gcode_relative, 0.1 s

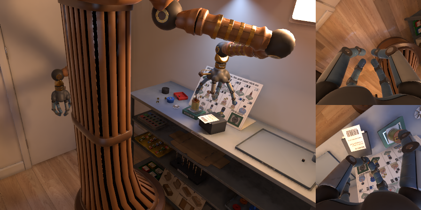R 493 -264 985, 0 0 -100, 96 27 0, 3, tips 0 -11 178, 115 0 177, 0 11 178, -115 0 177. L -115 558 702, 0 0 -100, 98 17 0, 30, tips 0 25 179, 24 0 179, 0 -25 179, -25 0 179. Base. Camera -653 -1023 1589, 60 66 -45, 76 -65 5

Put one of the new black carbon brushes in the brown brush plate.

T1 G91 G1 X0.2 Y23.2 Z0.2 A-0.1 B0.0 C-4.0 S0.0
T2 G91 G1 X0.1 Y0.4 Z-0.3 A0.0 B0.0 C0.0 S30.3
